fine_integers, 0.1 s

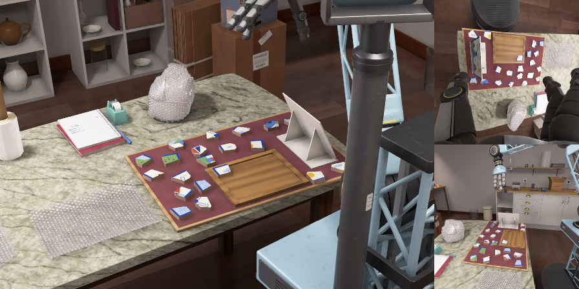R 645 -200 1145, -20 27 -94, 18 96 23, 152, tips 0 -93 176, 30 125 156, 0 90 178, -30 125 156. Base. Camera -690 913 1878, 70 -48 -53, -57 -82 -2
64457,-19955,114503,-2265,-28889,-3759,15230,0,-9261,17593,3034,12458,15648,0,9021,17820,-3034,12458,15648,0,0,0

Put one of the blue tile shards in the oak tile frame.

64469,-19958,113045,-2265,-28890,-3756,15230,0,-9233,17606,3034,12426,15682,0,9011,17824,-3034,12426,15681,-18,0,6
